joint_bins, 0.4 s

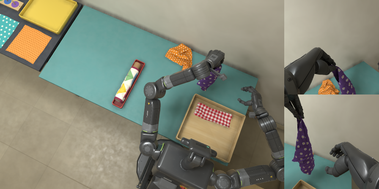R joints 112 56 -66 108 83 -58 60, 541 -138 359, 25 59 -77, 93 8 36, 46, tips 15 16 124, 21 77 125, 4 77 125, -13 77 122, -28 80 109. L joints 125 20 -56 69 69 -87 47, 598 64 497, 30 -33 -89, -94 7 -34, 0, tips 15 -39 125, 21 -51 126, 4 -47 126, -12 -47 122, -27 -49 110. Torso joints 187. Base. Camera -42 231 1626, 25 11 -96, 43 -90 1

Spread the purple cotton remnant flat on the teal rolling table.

121 141 128 143 125 139 132 123 128 128 128 128 128 128 128 128 128 128 128 128 128 128 128 132 124 125 123 126 126 122 0 128 128 128 128 128 128 128 128 128 128 128 128 128 128 128 128 128 128 128
